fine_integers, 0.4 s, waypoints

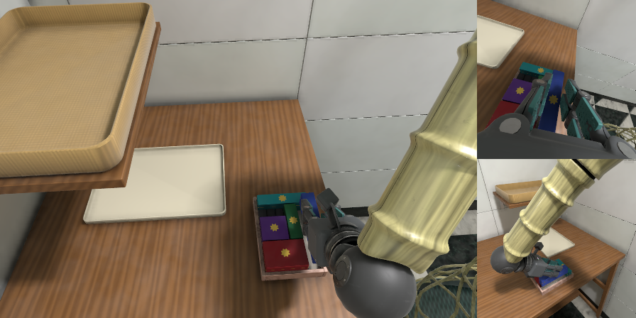R 649 5 108, 19 -76 -63, -97 -24 0, 26. Camera 728 337 615, 14 -65 -75, -98 -19 -1
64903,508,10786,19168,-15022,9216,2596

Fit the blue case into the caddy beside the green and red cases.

65202,454,9381,19176,-15015,9217,1824
